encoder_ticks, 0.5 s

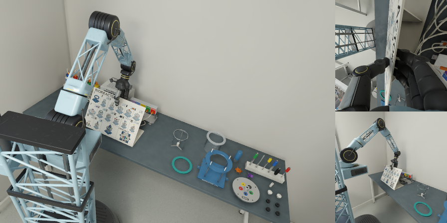R joints 6 42 -2 101 3 61 0, 623 -63 1030, -40 9 -91, 90 -15 -41, 0, tips 0 -15 175, 30 8 177, 0 7 177, -30 5 178. Torso joints 648. Base. Camera -588 -432 2015, 78 1 -62, 15 -97 17
2118,2531,2029,3196,2088,2737,2047,0,0,-15,175,30,8,177,0,7,177,-30,5,178,648,0,0,2048

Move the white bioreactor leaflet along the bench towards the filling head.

2127,2532,2027,3193,2082,2740,2034,0,0,-4,171,30,1,173,0,3,176,-30,-2,174,649,0,0,2048
